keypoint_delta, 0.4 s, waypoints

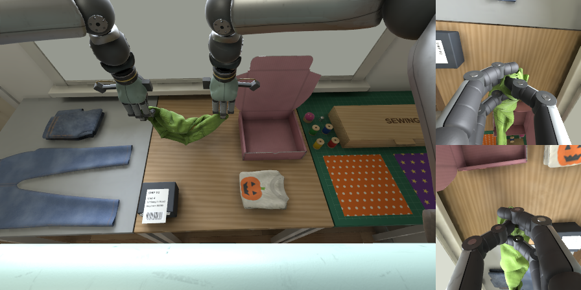R 17 477 441, 0 100 9, 0 9 -100, 0, tips 0 1 141, 23 -6 141, 0 15 149, -23 -6 141. L -234 478 433, 0 100 9, -1 -9 100, 0, tips 0 2 142, 23 4 141, 0 -15 148, -23 3 142. Base. Head 0 57. Camera 748, 0 84 54, 100 0 0

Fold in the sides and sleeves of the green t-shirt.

R503464495501491536501499528t500515491i500500500m500478491r500500500 L495465495500493531500498532t500484490i500500500m500521492r500500500 B500500500
